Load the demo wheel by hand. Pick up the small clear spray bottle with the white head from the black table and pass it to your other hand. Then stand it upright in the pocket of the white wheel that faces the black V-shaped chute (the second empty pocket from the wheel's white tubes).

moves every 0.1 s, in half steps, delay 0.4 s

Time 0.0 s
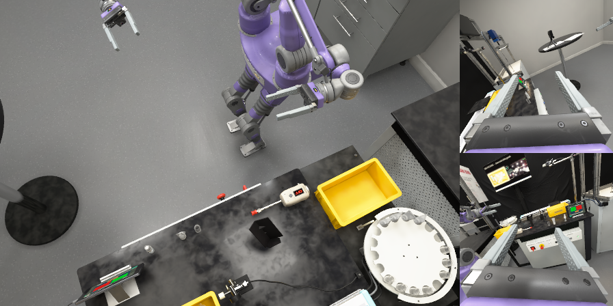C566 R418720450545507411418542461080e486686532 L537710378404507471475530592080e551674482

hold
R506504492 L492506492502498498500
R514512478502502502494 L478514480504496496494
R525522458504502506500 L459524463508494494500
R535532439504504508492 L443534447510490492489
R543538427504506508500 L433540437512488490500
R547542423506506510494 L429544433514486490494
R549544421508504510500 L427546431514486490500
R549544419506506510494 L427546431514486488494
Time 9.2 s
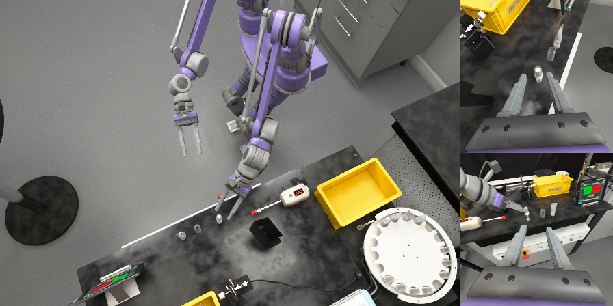C566 R475766361518541410402513486042e502692499 L501784316457570443420501560042e549682429

R539554419506504508500 L598460508504516496500
R527554428504504506500 L598458508504516496500
R517550440504504506500 L598460508504514496500
R507540458 L598460508504514494500
R502528472 L596460508504516494500
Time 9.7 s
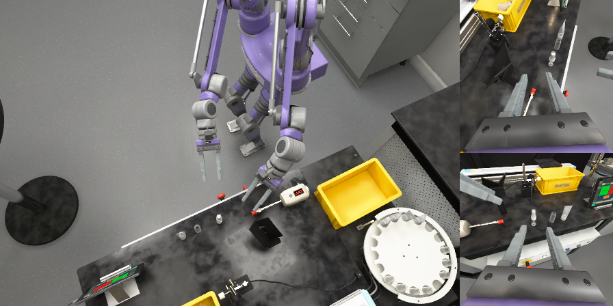C566 R492775340509547412400504492042e508703485 L525771320453573451428501569038e558676439

R500514486500500502500 L592462508504514496500
R502504494 L586466507504512496500
L568472505504510498500
L546480503504508498500
L522490502
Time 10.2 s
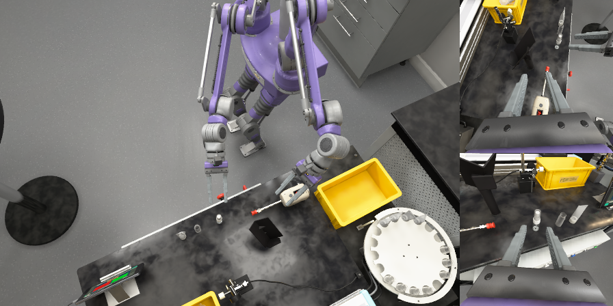C566 R496787325505550414400500494042e511718473 L551760322450577460439501579038e563675441

hold
hold
hold
hold
R500514490
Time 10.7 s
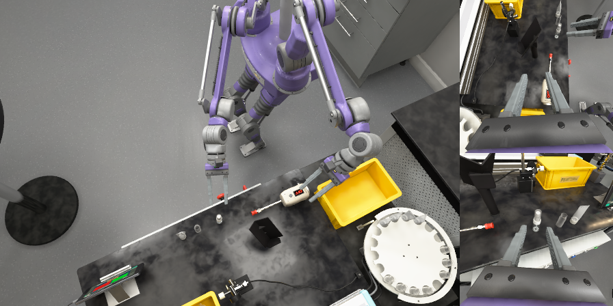C566 R496788324505550414400500494042e511719473 L567753324448579467446500584038e567675438

R500528478
R501538466 L500502500
R501544458498502498500
R501540458
R501532462500500500493
R501524470
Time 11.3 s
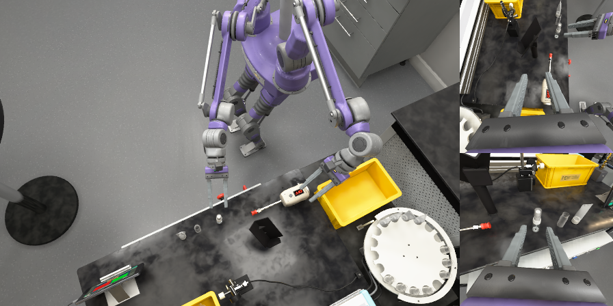C566 R496791321505550414400500494042e511723471 L567753324448579467445500584038e567675438

R502518478
hold
R500502498500500500496
hold
R498500500500500500493
